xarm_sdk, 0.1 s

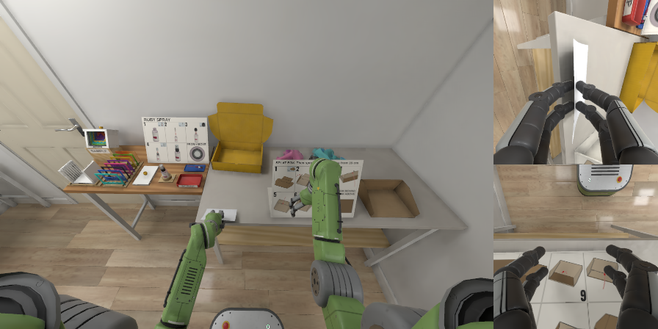R 490 -250 140, 0 0 -100, -1 100 0, 92, tips 19 -54 147, 18 54 147, -18 54 147, -18 -55 147. L 491 139 58, 64 -2 -77, 77 -3 64, 0, tips 18 7 149, 18 -9 149, -18 -8 148, -18 7 148. Base. Camera 114 1 783, 72 1 -70, 1 -100 0
right.set_servo_cartesian([489.7, -249.9, 140.2, 179.9, 0.3, -179.2])
right.set_gripper_position(623)
right.move_thumb(18.5, -54.0, 146.8)
right.move_index(18.4, 54.4, 146.7)
right.move_middle(-18.4, 54.4, 146.7)
right.move_ring(-18.4, -54.6, 146.5)
left.set_servo_cartesian([491.4, 139.4, 57.9, 140.0, -0.1, 87.9])
left.set_gripper_position(0)
left.move_thumb(18.5, 6.7, 148.8)
left.move_index(18.4, -8.5, 148.8)
left.move_middle(-18.4, -8.0, 147.8)
left.move_ring(-18.4, 7.3, 148.0)
base.move(0.0, 0.0, 0.0)

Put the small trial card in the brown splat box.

right.set_servo_cartesian([489.5, -249.9, 140.3, 179.9, 0.3, -179.2])
right.move_thumb(18.5, -54.2, 146.8)
right.move_index(18.4, 53.6, 146.7)
right.move_middle(-18.4, 54.8, 146.6)
right.move_ring(-18.4, -55.5, 146.7)
left.set_servo_cartesian([494.5, 139.3, 63.3, 140.1, -0.1, 87.9])
left.move_thumb(18.5, 2.3, 146.2)
left.move_index(18.4, -2.9, 145.9)
left.move_middle(-18.4, -1.7, 146.3)
left.move_ring(-18.4, 0.9, 146.5)
